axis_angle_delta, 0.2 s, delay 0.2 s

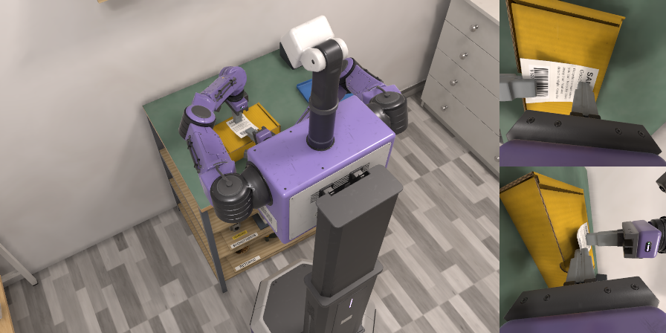R 484 -33 86, 94 4 -34, 34 1 94, 0. L 570 -29 79, 1 0 -100, 100 4 1, 0. Base. Camera -555 497 1475, 53 -26 -81, -52 -85 -6

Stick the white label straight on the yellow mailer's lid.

right position: -0.1 0.0 0.0; rotation: 0.03 1.00 -0.02 0.5; gripper: 1.0
left position: 0.0 0.0 -0.9; rotation: 0.25 0.95 0.20 0.3
base: 0.0 0.0 0.0
